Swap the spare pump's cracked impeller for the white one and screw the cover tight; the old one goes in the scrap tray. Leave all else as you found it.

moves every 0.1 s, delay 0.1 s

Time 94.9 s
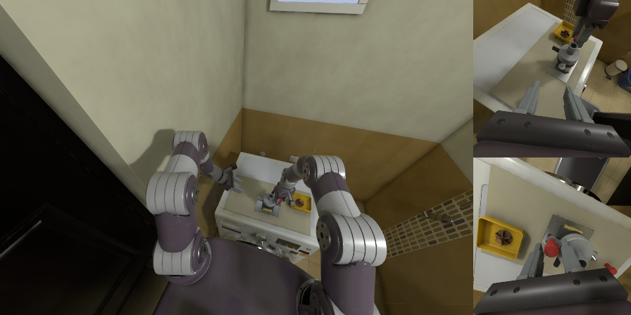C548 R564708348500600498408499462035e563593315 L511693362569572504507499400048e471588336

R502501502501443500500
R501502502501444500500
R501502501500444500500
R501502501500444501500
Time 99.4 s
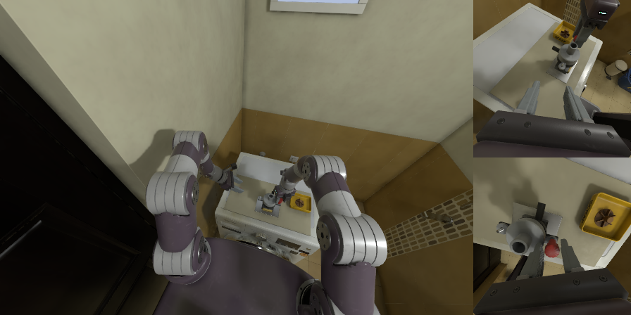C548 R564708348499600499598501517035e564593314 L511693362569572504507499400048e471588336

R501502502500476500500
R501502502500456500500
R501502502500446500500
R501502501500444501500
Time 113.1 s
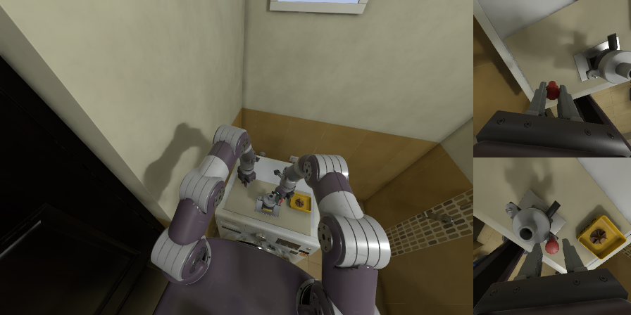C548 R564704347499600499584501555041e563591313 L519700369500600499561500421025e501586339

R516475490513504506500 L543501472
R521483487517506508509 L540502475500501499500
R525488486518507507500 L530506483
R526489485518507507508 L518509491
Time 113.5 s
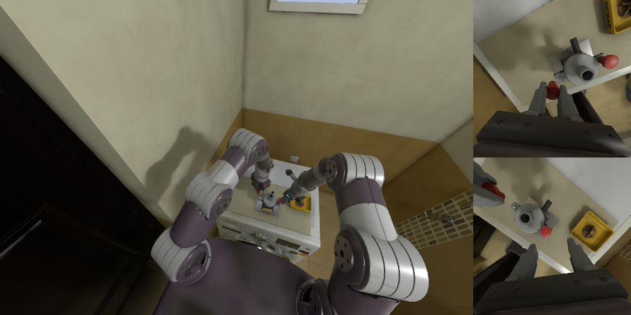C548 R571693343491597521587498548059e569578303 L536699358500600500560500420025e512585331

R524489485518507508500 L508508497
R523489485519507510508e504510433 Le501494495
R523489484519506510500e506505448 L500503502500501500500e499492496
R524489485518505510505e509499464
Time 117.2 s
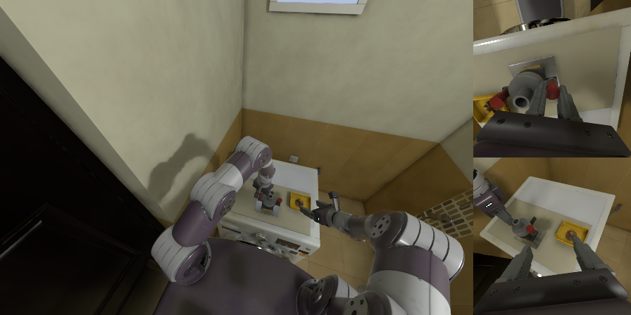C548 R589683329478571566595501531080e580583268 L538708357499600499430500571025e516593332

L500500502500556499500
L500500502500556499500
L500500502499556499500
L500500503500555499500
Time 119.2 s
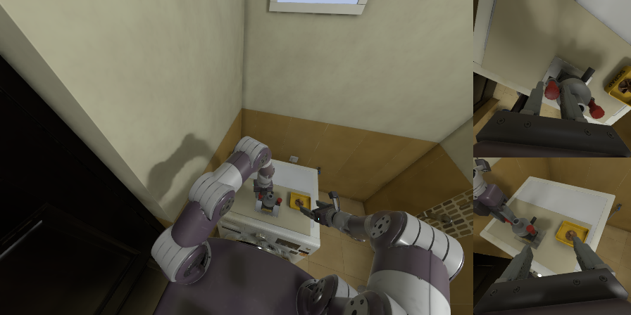C548 R589683330478571566595501531080e580583269 L538708357500600499599500511035e516593332

L501501502500443501500
L501501502500443500500
L500502502500444500500
L500502501499444501500
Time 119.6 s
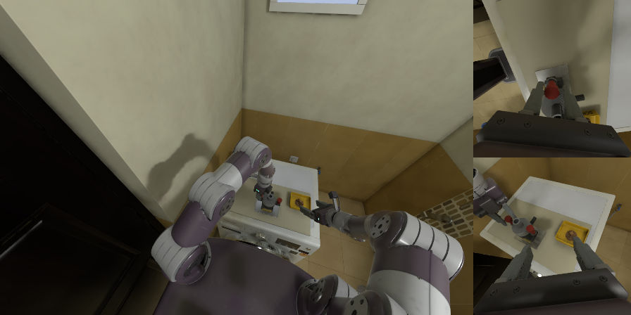C548 R589683330478571566595501531080e580583269 L538708357500600499558501582035e516593332

L500502502499443501500
L501502502500443500500
L500502501500444500500
L500502501500444501500
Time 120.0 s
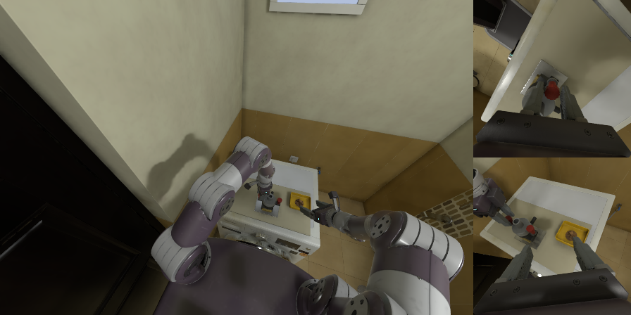C548 R589683330478571566595501531080e580583269 L538708357500600499478501598035e515593332

L501502502499443501500
Re496496491 L501501503499444500500e501489498
L500501502500444500500
L500502502500443500500
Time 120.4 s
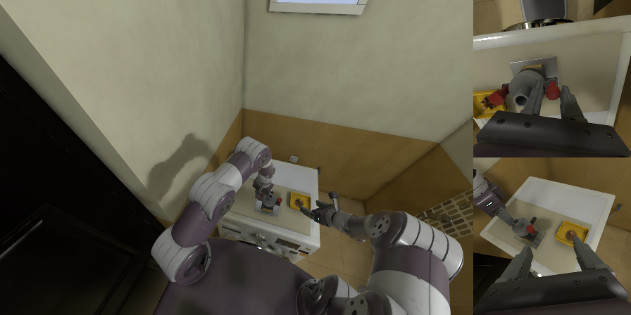C548 R589684330478571566595501531080e580584269 L538709357500600499413500550035e516593332

L501503502500443501500
L501501502500443501500
L501501502500444500500
L500502502500444500500
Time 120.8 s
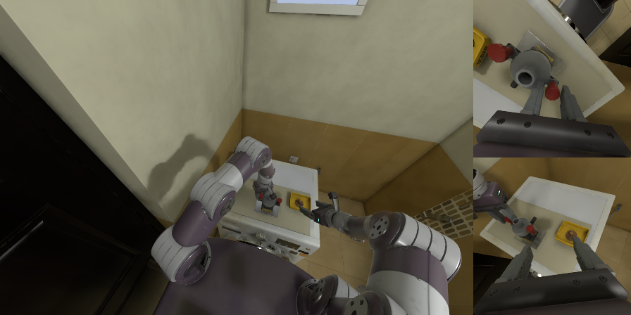C548 R589684330478571566595501531080e580584269 L538709357499600499405499469035e516593332

L500502502500443500500
L500502502500443500500
L501502502499447500500
L501502502499467500500
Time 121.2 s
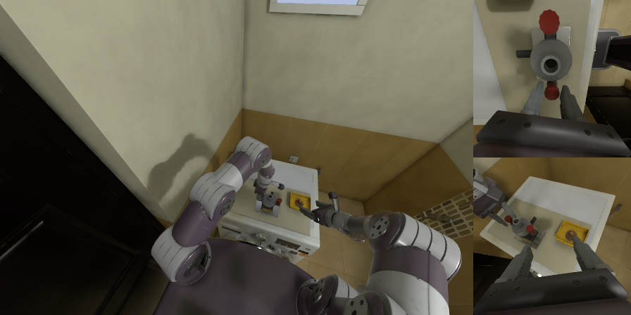C548 R589684330478571566595501531080e580584269 L538709357500600499460499409035e516593332

L500502502500488500500
hold
hold
hold
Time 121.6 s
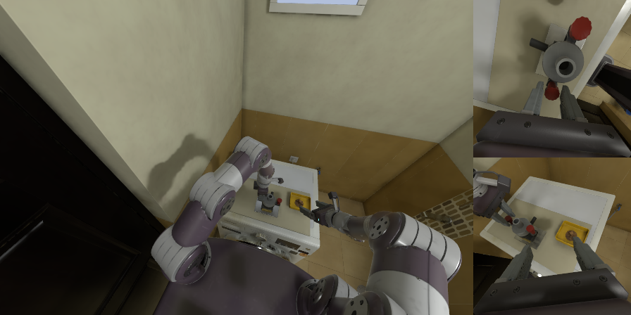C548 R589684330478571566595501531080e580584269 L538709357500600499488499401035e516593332

L500502502500500500465
hold
hold
hold
L500502501500504501500
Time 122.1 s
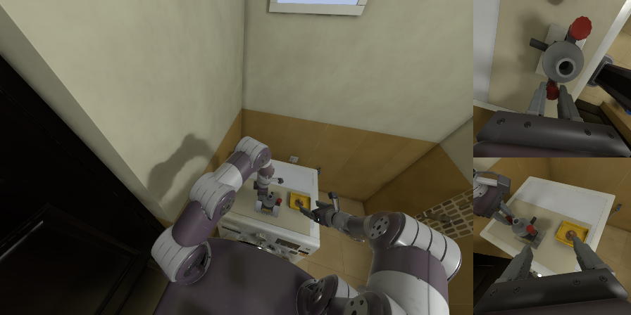C548 R589684330478571566595501531080e580584269 L537709357500600499488499401025e516593332

L500502501500523500500
L500502501500544500500
L500502501500555500500
L500502501500557500500
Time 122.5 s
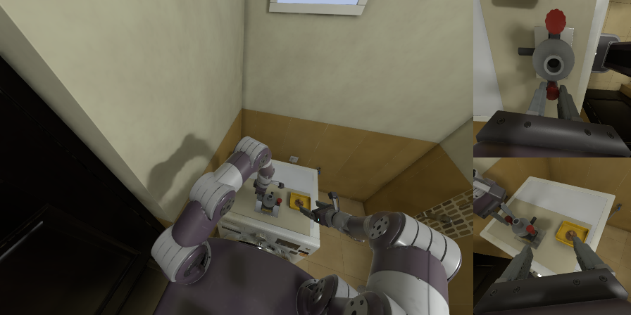C548 R589684329478571566595501531080e580584268 L537709357500600499448499415025e516593332

L500502502500557500500
L500502502500557500500
L500502502500557499500
L500502502500556499500
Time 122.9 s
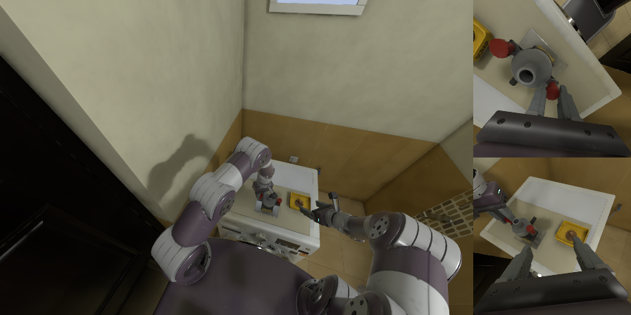C548 R589684329478571566595501531080e580584268 L537709357500600499402499482025e516593332

L500502502500556499500
L500502502500557499500
L500502501500557499500
L500502501500556499500
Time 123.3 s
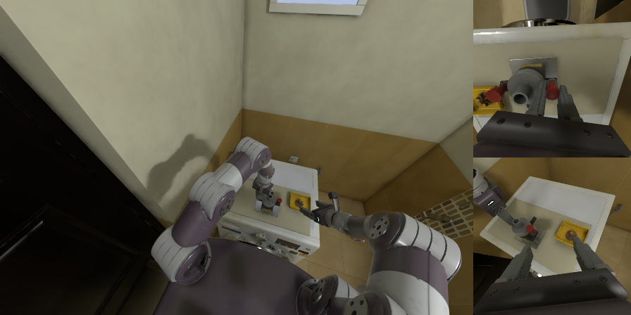C548 R589684330478571566595501531080e580584268 L537709357499600499421500561025e515594332

L500502501500556499500
L500502501500557499500
L500502501500557499500
L500502501500556499500
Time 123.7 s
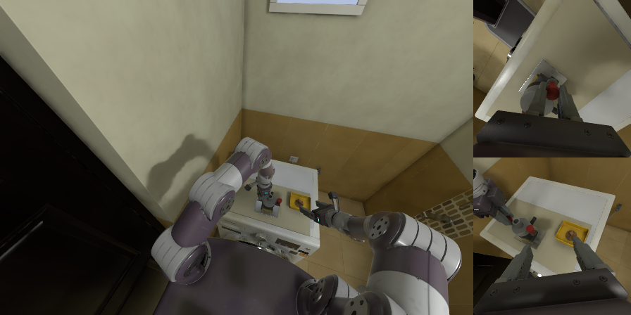C548 R589684329478571566595501531080e580584268 L537709357499600499492501600025e516594331

L500502501500556499500
L500502501500557499500
L500502501500557499500
L500502501500557499500
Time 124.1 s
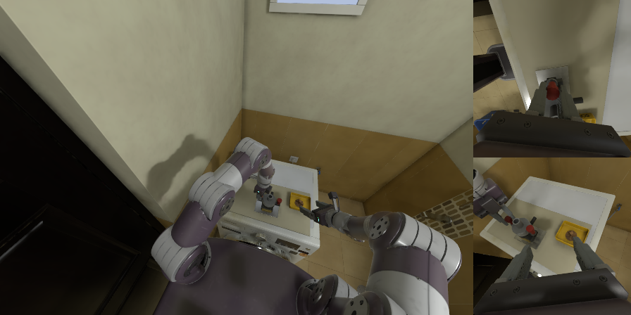C548 R589684329478571566595501531080e580584268 L537709357499600499568501573025e515594331

L500502501499556499500
L500502501499556499500
L500502501500556499500
L500502501500553499510
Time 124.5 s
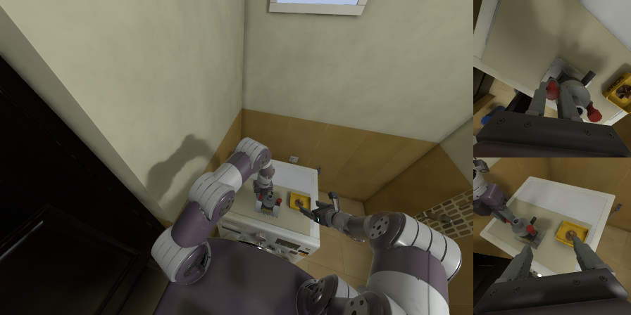C548 R589684329478571566595501531080e580584268 L537709357499600499600501499025e515594331

Re496496491 L500502501499534499500e501490498
L501502502
hold
L501502503500496500500
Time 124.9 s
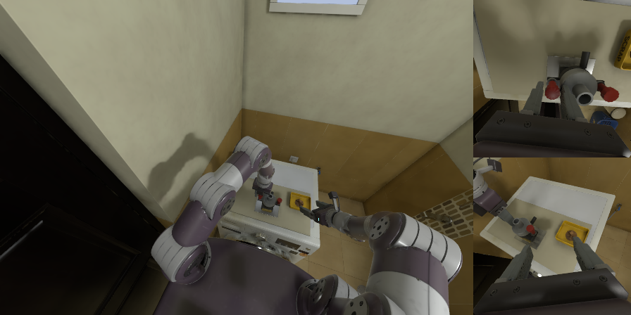C548 R590684330478571566595501531080e580584268 L537709356500600499591500459035e516593332

L500502502500477500500
L500502502500456500500
L501502502500445501500
L501502502500443501500
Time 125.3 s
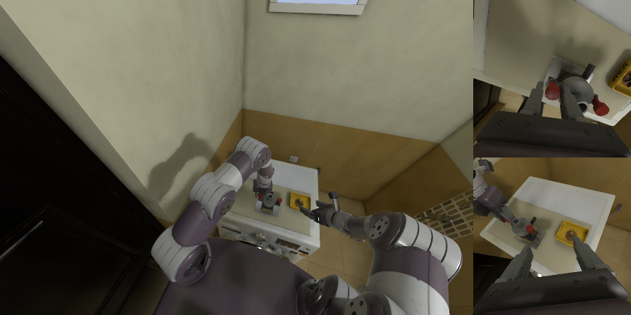C548 R589684330478571566595501531080e580584268 L537709357500600499600500501035e516593332

L501501502500444501500
L500501502500444500500
L500502502500443500500
L500502502499443501500
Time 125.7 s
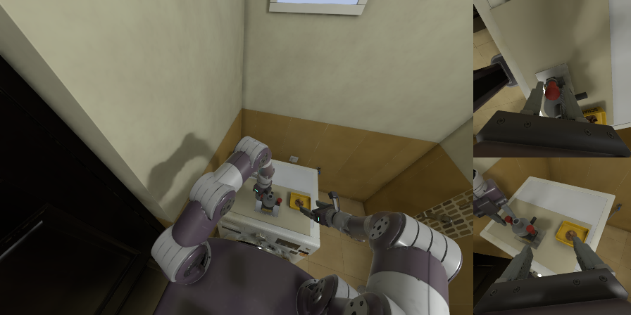C548 R589684330478571566595501531080e580584268 L537709357500600499566500575035e516593332

L501502502499443501500
L501502502500444500500
L500502501500444500500
L500502501499443501500
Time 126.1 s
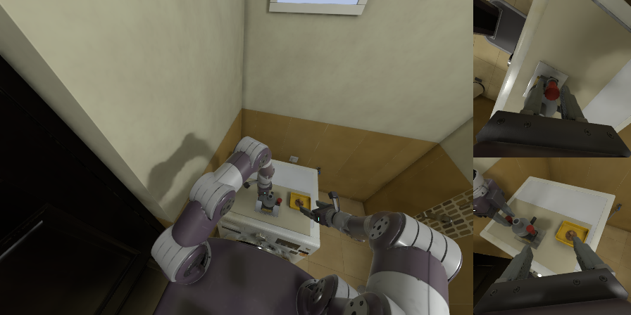C548 R589684330478571566595501531080e580584268 L537709357500600499489501599035e516593332

L500502502499443501500
L501502503500444500500
L501502502500444500500
L500501502500443501500
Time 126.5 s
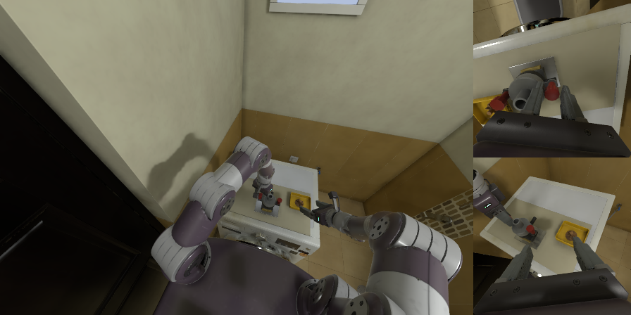C548 R589684330478571566595501531080e580584268 L537709357500600499419500558035e516593332

L500501502500443501500
L501502502500443500500
L501502502500444500500
L501501502500444500500
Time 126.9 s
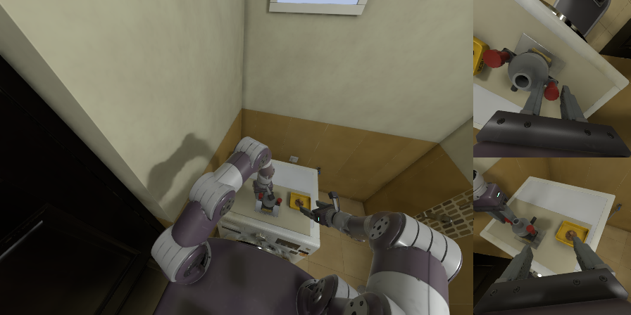C548 R589684330478571566595501531080e580584268 L537709357500600499402499478035e516593332

L501501502500444500500
L500502502499447500500
L500502502499466500500
hold
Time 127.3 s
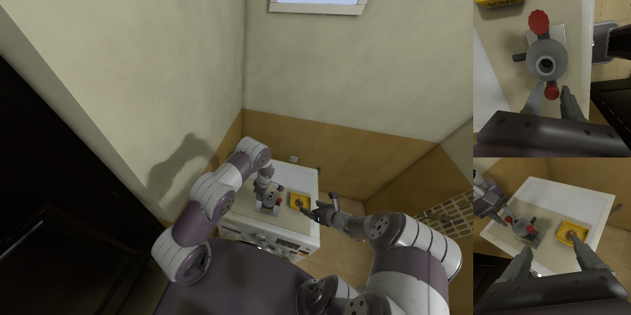C548 R589684330478571566595501531080e580584268 L537709357500600499445499416035e515593332

hold
hold
L501502502500500500465
hold
hold
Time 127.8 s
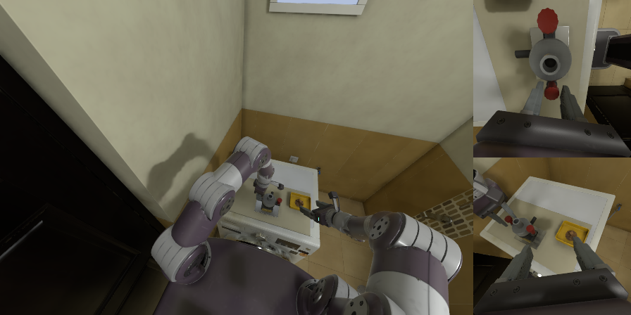C548 R589684330478571566595501531080e580584268 L537709357500600499449499414033e515593332

hold
L500502501500513500500
L500502502500535500500
L500502502500550500500
